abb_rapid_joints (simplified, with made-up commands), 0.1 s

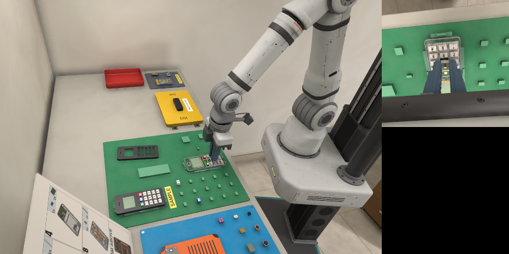R joints -22 12 132 0 36 5, 404 141 35, 1 0 -100, -30 96 0, 11. Torso joints 436. Camera 533 767 645, -5 -78 -62, -100 -1 9
MoveAbsJ [-22.4,12.4,131.6,-0.3,35.7,5.5], v10, fine, tool0;
g_MoveTo 11.3;
Set_torso [436.2];

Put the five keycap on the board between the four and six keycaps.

MoveAbsJ [-22.4,13.1,131.8,-0.7,34.8,5.7], v40, fine, tool0;
g_MoveTo 9.6;
